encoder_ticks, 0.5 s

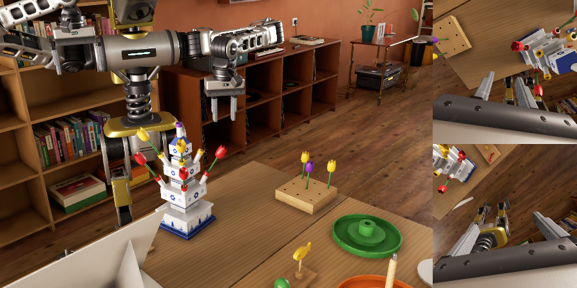R joints 129 59 -81 131 -45 106 -100, 240 -200 1237, 0 0 -100, 0 -100 0, 110. L joints 105 46 -99 103 102 -90 48, 435 188 1087, -3 -2 -100, -16 -99 2, 44. Torso joints 486. Base. Camera 1525 -210 1505, -87 29 -40, 33 94 -3
3516,2717,1128,3534,1533,3259,916,110,3240,2566,927,3221,3212,1026,2588,44,486,0,0,2048

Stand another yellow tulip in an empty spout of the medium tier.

3515,2717,1127,3536,1532,3258,917,110,3194,2798,883,3294,3151,1044,2447,41,487,0,0,2048
